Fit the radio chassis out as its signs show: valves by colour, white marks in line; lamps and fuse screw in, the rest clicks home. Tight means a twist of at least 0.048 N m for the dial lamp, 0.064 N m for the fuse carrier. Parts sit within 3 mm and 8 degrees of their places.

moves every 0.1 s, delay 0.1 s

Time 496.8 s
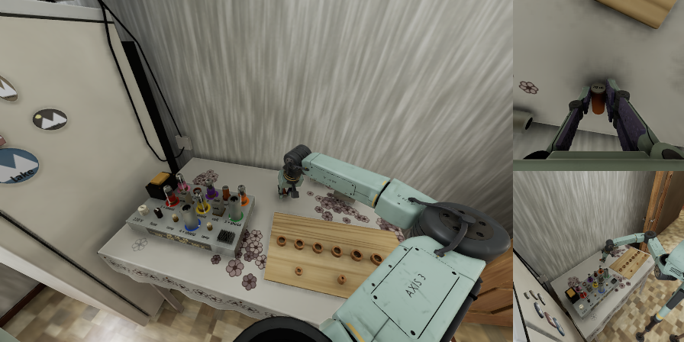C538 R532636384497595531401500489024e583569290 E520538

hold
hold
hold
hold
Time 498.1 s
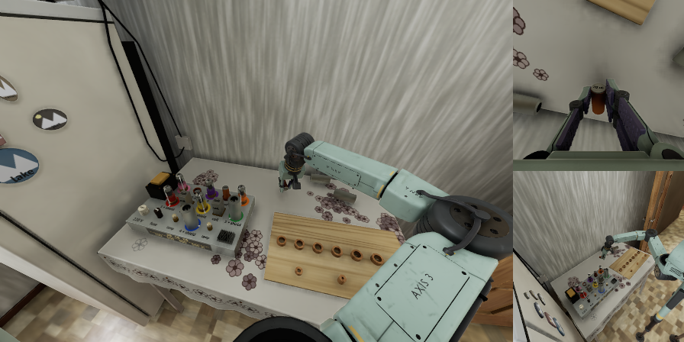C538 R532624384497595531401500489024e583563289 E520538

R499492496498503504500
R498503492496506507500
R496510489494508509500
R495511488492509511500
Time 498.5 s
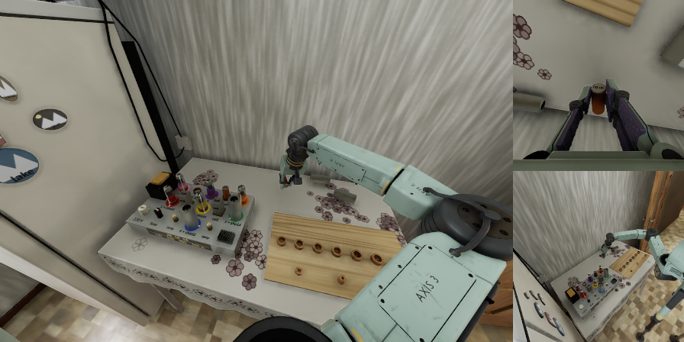C538 R532620382493596528400494494024e583562288 E520538

R494510487491510512500
R494509487491511512500
R494508488491512512500
R494507489492512512500
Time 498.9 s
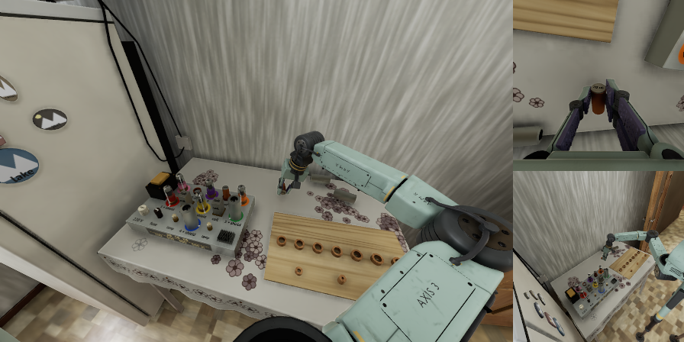C538 R529624377481596519402479508024e585568286 E520538

R495505490492511512500
R494504490492511512500
R494503491491512512500
R494502492491512512500
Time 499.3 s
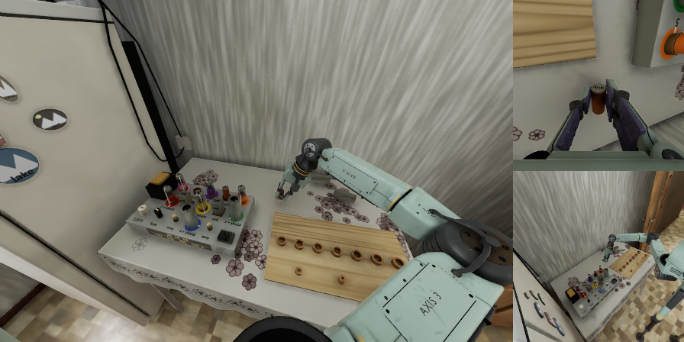C538 R527627372465593512412463531024e587573284 E520538

R495501493491512512500
R495501494492512511500
R496500495492512511500
R496499495491512511500
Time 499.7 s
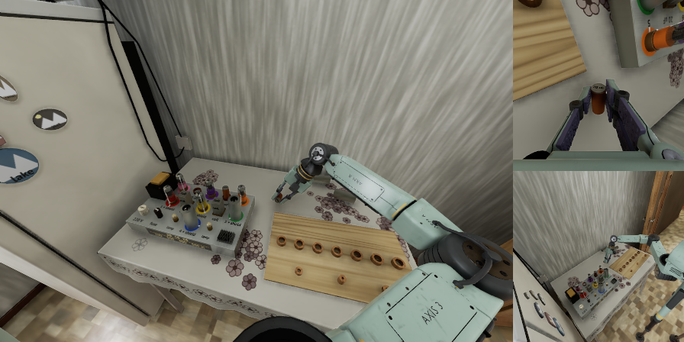C538 R524627369450587508428454551024e589579281 E520538

R497498497491512511500
R497497498492512511500
R498496499492512511500
R498496499492512511500
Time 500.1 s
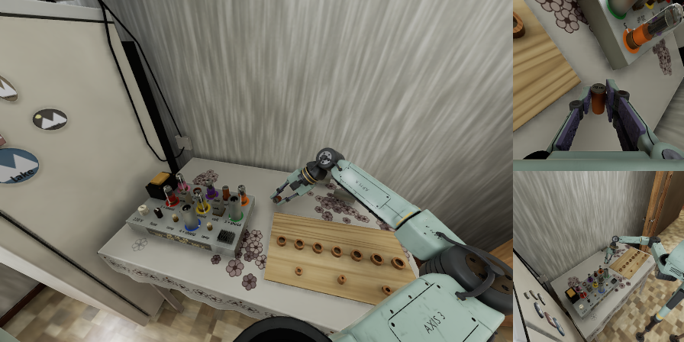C538 R523627368438578508447451569024e590584278 E520538

R499496500491512511500
R500496501491512511500
R501495502491512511500
R502495503491512511500
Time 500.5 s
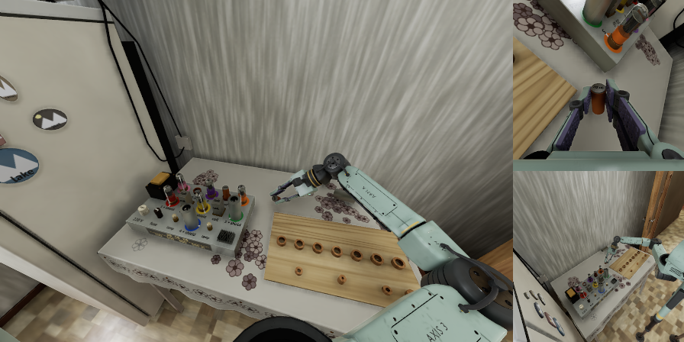C538 R522625368427568511469454583024e591589274 E520538

R503494504491512511500
R504495504492512511500
R505494504492512511500
R505494505491512511500
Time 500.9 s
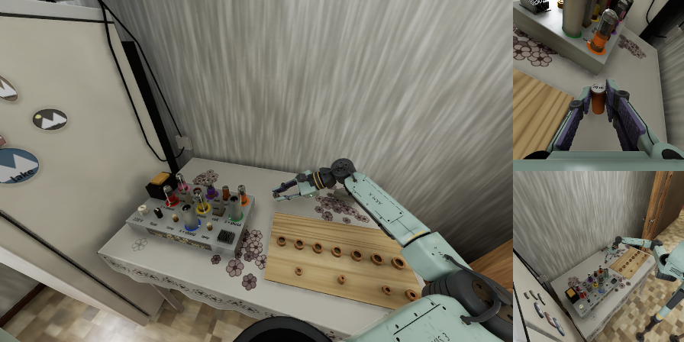C538 R523622369419556516493463592024e592593271 E520538

R506494506491512511500
R508494507491512511500
R510494507491512511500
R510495507491513511500
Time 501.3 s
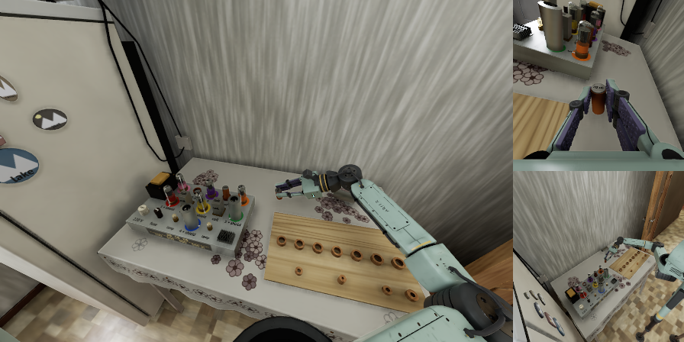C538 R526620372414545525515476596024e592597267 E520538

R510495507492512511500
R511495507492511510500
R511496507493510509500
R509498506495508507500
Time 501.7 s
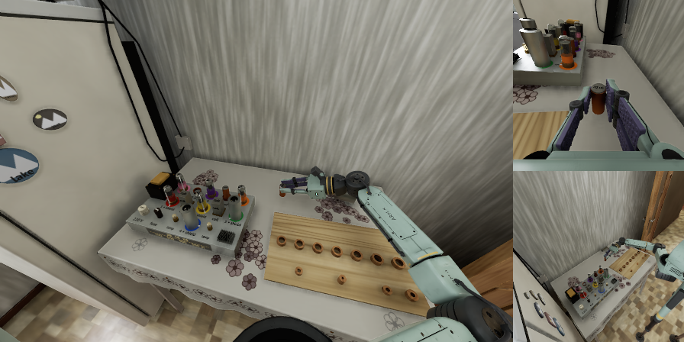C538 R530618374413536534533490594024e593600263 E520538

R505507503497504504500
R501516501e499505499
R500520500
R500519500500500500500
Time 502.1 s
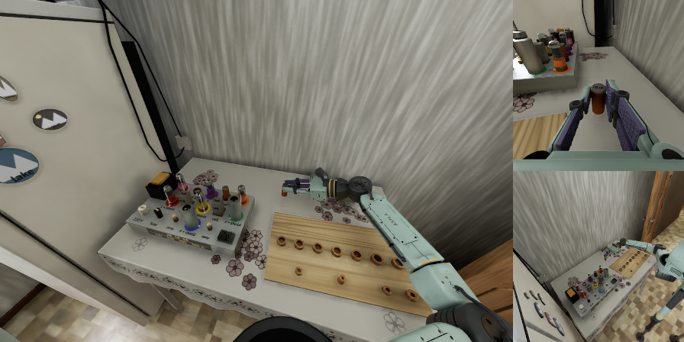C538 R533619376414531540542500591024e592602262 E520538

R500513500
R500506500
R500502500
hold
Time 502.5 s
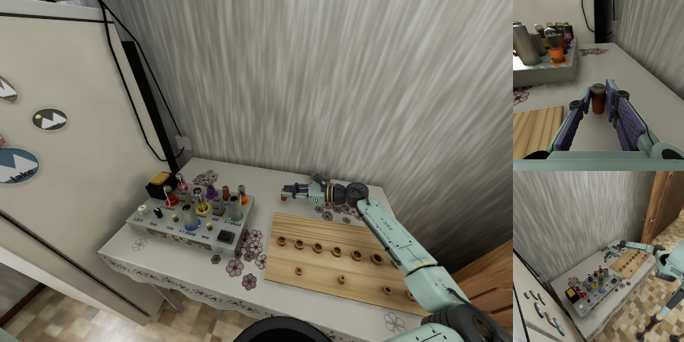C538 R533626376413531540542500591024e592605262 E520538

hold
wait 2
R500501499
R500502498
R500503499500500501500
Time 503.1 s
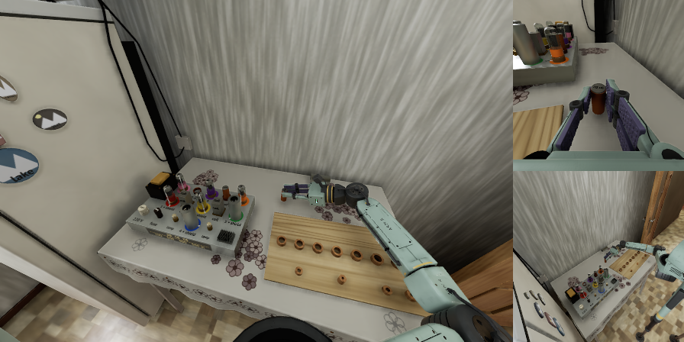C538 R533627376414531540542500591024e592605262 E520538

R500504500
R500505500
R500505500
R500504500
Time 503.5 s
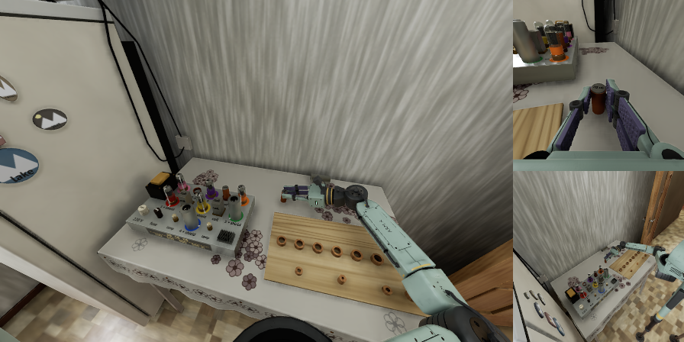C538 R533628376413530540542500591024e591607261 E520538

R500503500
R500502500
hold
hold
R500501500500500500511
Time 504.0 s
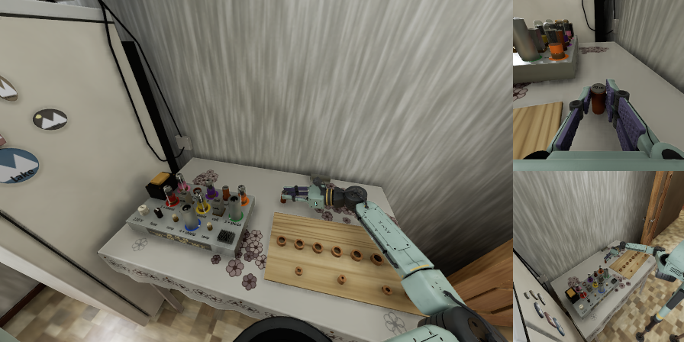C538 R533629376413530540542500591024e591607261 E520538

hold
hold
hold
hold
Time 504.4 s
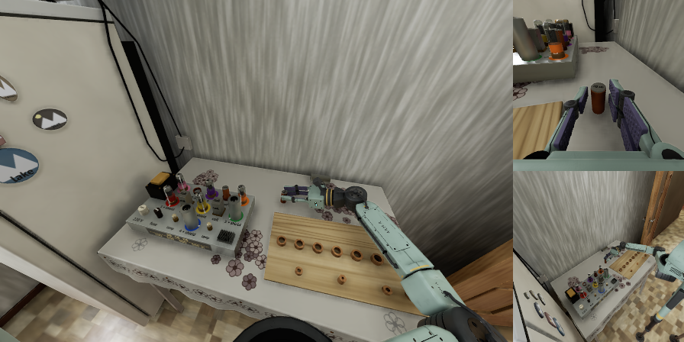C538 R533629376413530540542500591035e591608261 E520538

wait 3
R500496500
R500490500
R500485500
R500481500
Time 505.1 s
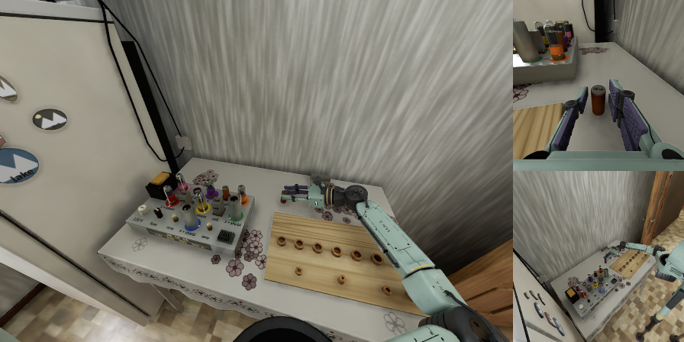C538 R533628376413530540542500591035e591607261 E520538

R500479500
R500479500
R497484498501498498500
R491492496502494496500
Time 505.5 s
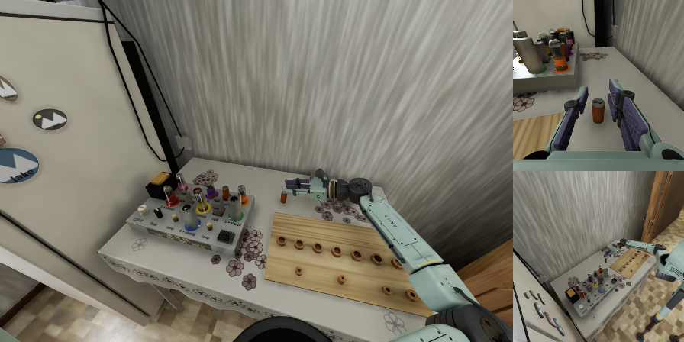C538 R533619376413530540542500591035e592602261 E520538

R486499493503490494500
R484502491504488493500
R483502490505486492500
R484502490505485491500e498487516
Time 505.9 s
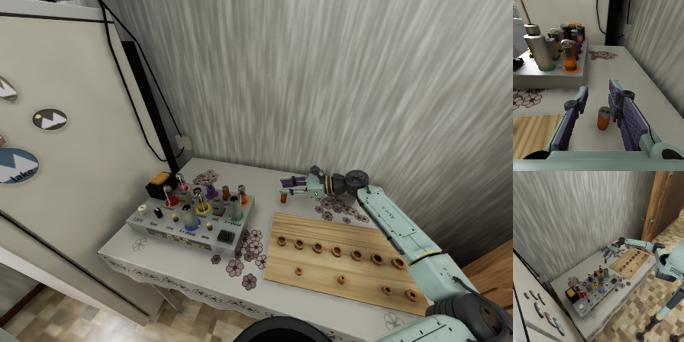C538 R528617373412536530529493595035e592599265 E520538

R486503491504486491500
R488504490504486490500
R490504491504486490500
R492504492505486490500
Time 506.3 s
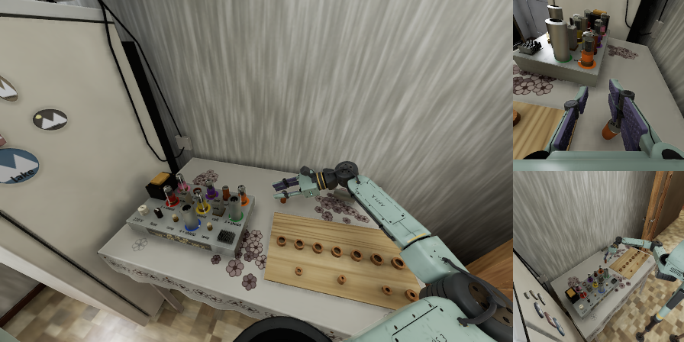C538 R522619369413547513506484599035e591594272 E520538

R493505492505487490500
R494505493504487489500
R496505494504487489500
R498505495504487489500
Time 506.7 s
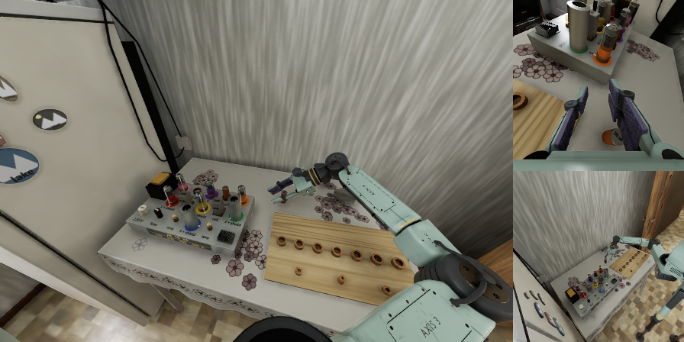C538 R518621365420560500484478596035e590588278 E520538

R500505496505487488500
R501504498505488488500
R502504500505489488500
R504504501505488488500
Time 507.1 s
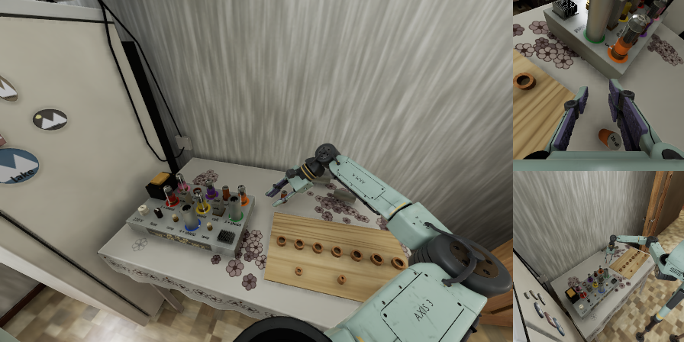C538 R518622364431572491464476590035e588582284 E520538

R505502502505489487500
R506501504505490487500e492477511
R507500506505490487500e491479512
R509499508505490486500e491480510
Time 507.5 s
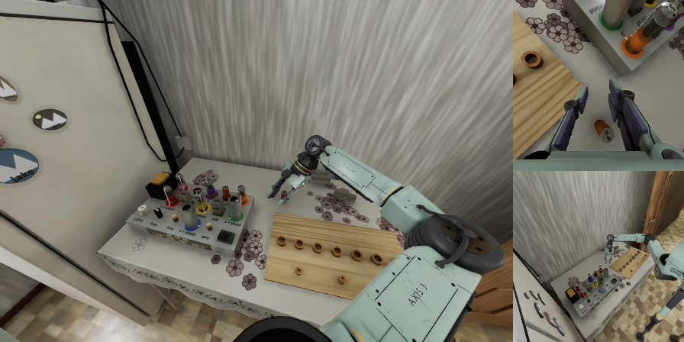C538 R520624365450585486443479580035e584574289 E520538

R509498510506490486500
R510496510506491486500
R510494512507492486500
R510493514507493486500
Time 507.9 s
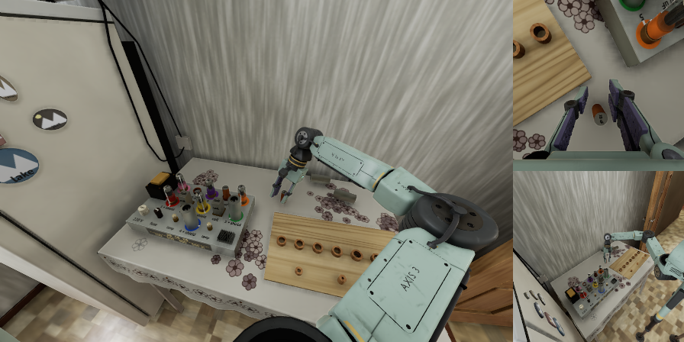C538 R524623368468594487430485570035e580565294 E520538

R509492514507493486500
R509491513506494488500
R507491512505495490500
R506492509504497492500
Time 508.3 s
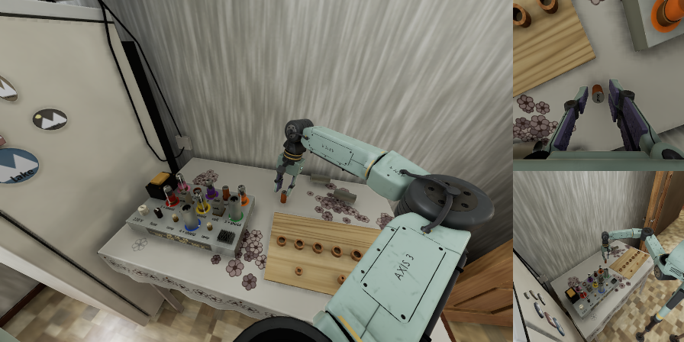C538 R528620374489599494421494561035e576558297 E520538

R503495506503498495500
R502497503502499497500
hold
hold
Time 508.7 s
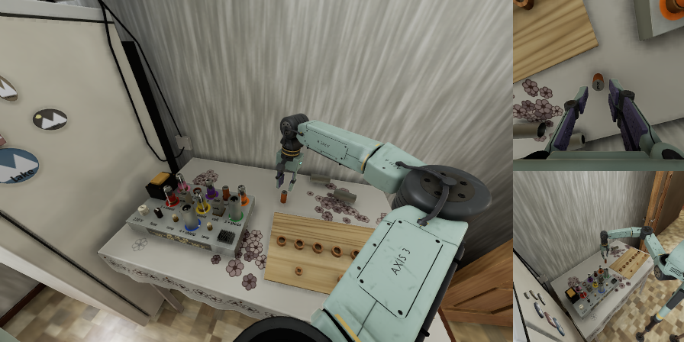C538 R530617377499600500418500557035e574555298 E520538

R500500500
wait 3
R500507500500500500503
R500513500
R500516500
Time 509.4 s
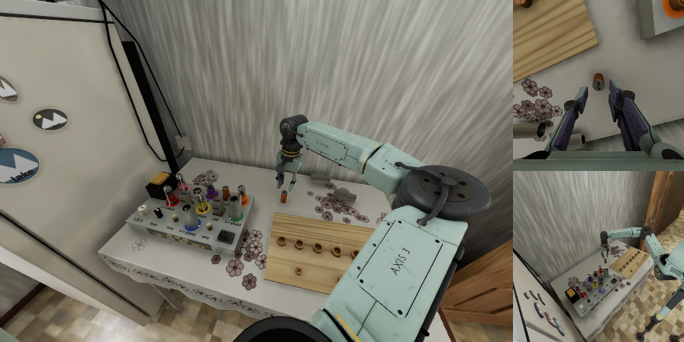C538 R530619377500600500418500557037e574555298 E520538

R500516500
R500515500
R499515500
R500513500
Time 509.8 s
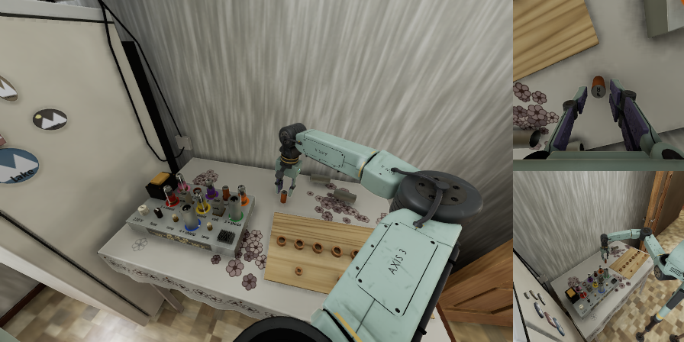C538 R530625377500600500418500557038e575558299 E520538

R500510500
R500505500
hold
hold
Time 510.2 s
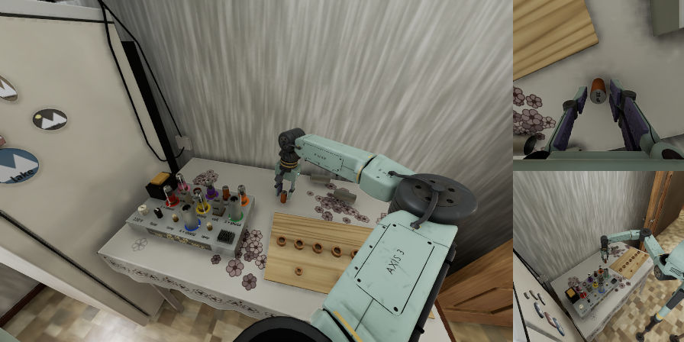C538 R530629378500600500418500557038e575560299 E520538

R500500500500500500475
hold
hold
hold
hold
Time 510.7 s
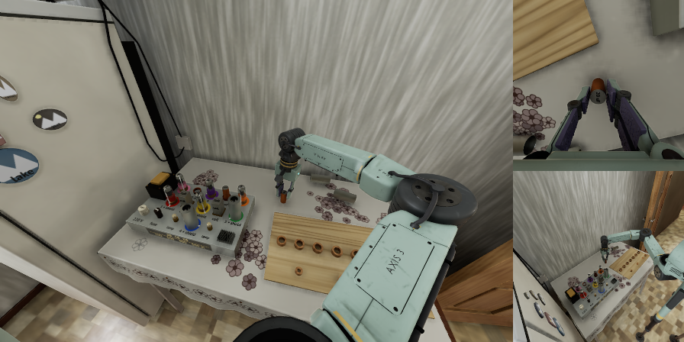C538 R530629378500600500418500557024e575560299 E520538

hold
hold
hold
hold
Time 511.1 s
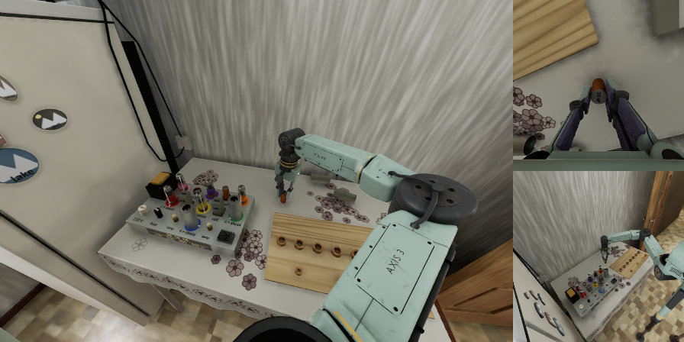C538 R530629378500600500418500557023e575560299 E520538

hold
R500494500
R500486500
R499477499
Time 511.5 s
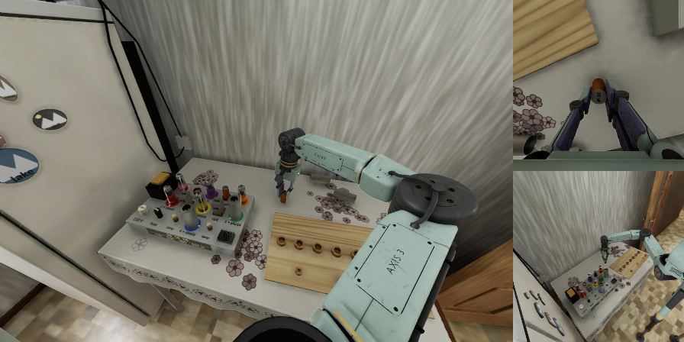C538 R530628378500600500418500557023e575560299 E520538

R497470500
R491463500
R482457500
R472458500e485485509
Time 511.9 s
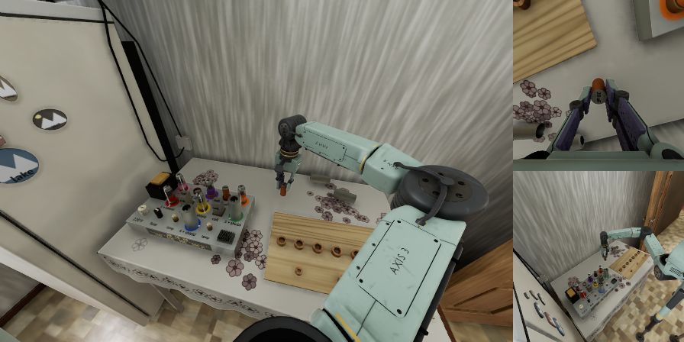C538 R528615377500600500418500557023e573554299 E520538

R464461501e482492515
R459467501e479491517
R454471501
R451476500
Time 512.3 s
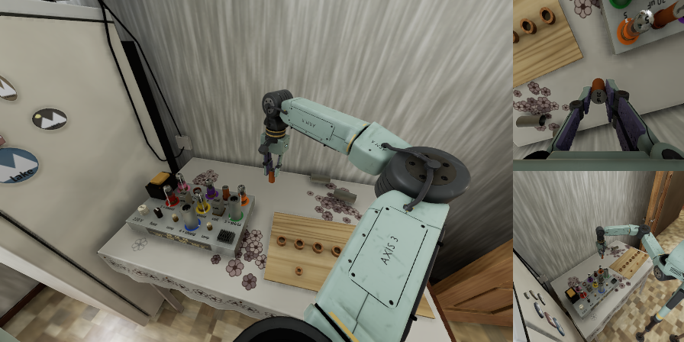C538 R514598378500600500418500557023e565548304 E520538

R449480500
R448484501
R447487501
R446491501501500500500
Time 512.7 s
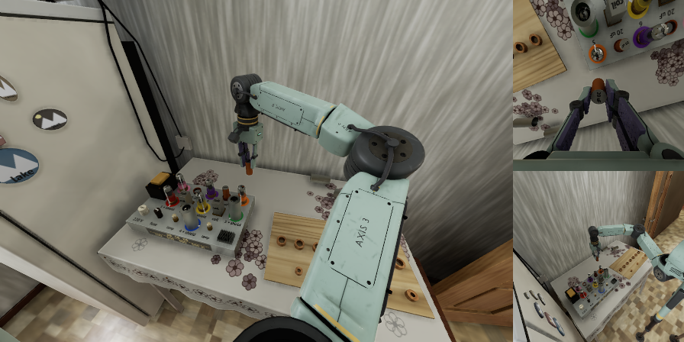C538 R491589378500600499418500557023e552543313 E520538

R445494500
R446497500
R445500501
R446506501
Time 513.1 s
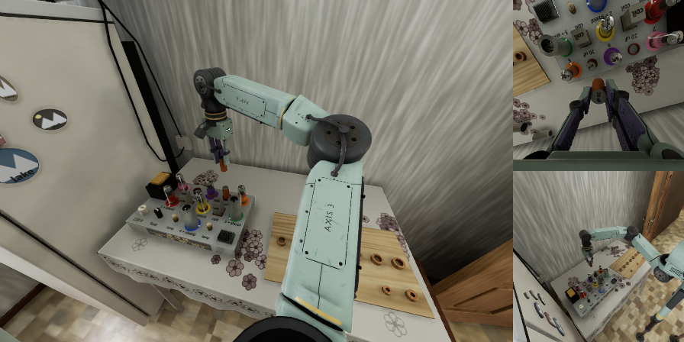C538 R468586379500600500418500557023e535542321 E520538

R448512501
R454522501
R461532500
R477538500
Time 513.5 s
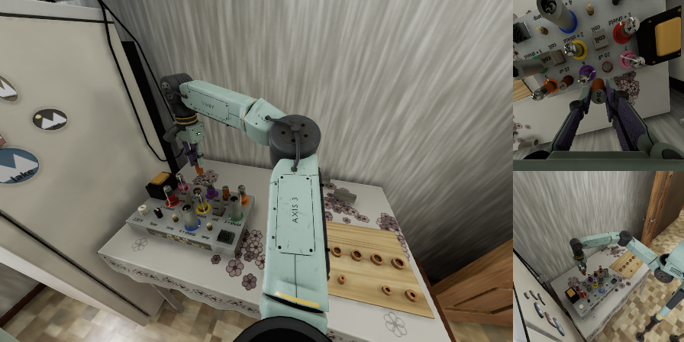C538 R447590379500600500418500557023e517545327 E520538

R492538500
R500530500
R502522500
R501514500
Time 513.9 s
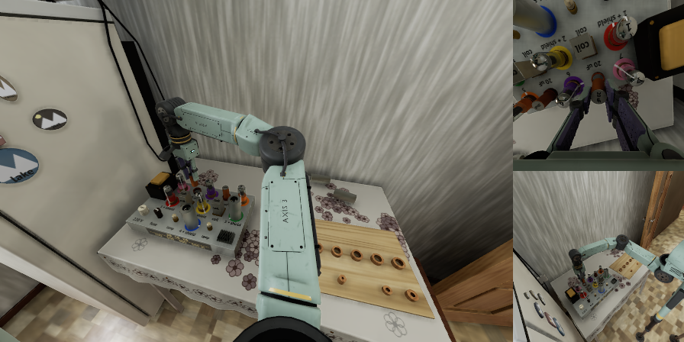C538 R439606379500600500418500557023e515552330 E520538

R500506501
R500501500
hold
hold
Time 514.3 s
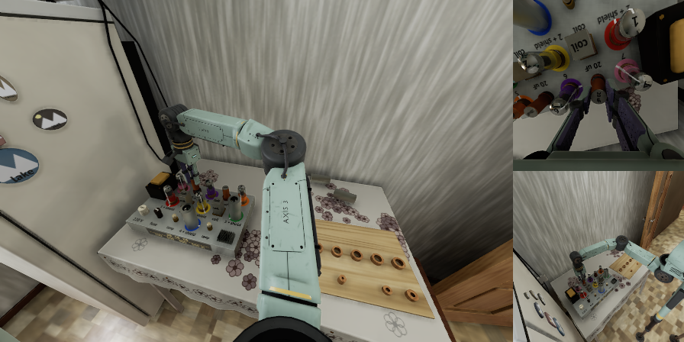C538 R439610379500600500418500557023e515554331 E520538

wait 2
R501503500e500499500
R501506500e501500500
R500507500e501501500
R500508500
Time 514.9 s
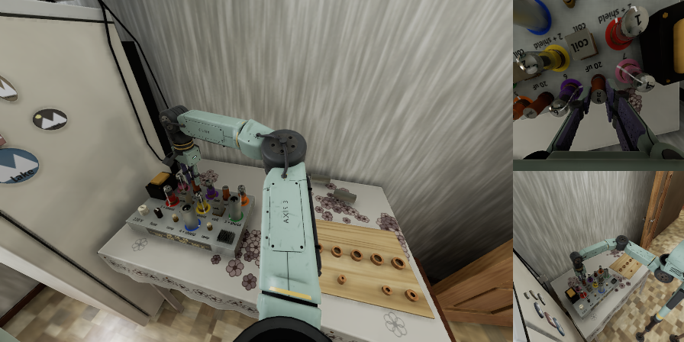C538 R440612379500600500418500557023e516554331 E520538

R500508500
R500510500
R501513500
R501515500
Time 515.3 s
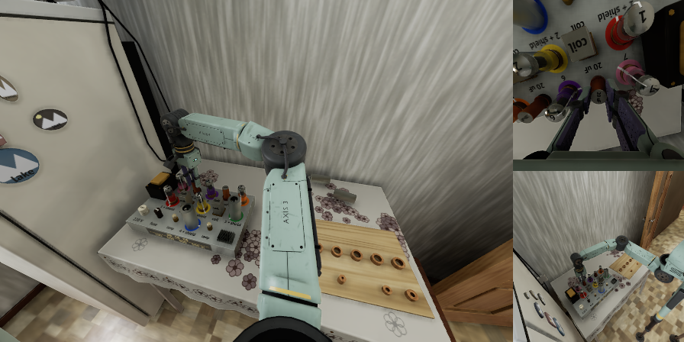C538 R439614379500600501418500557023e516555331 E520538

R501515500
hold
hold
R500506500
R500502500499500499510
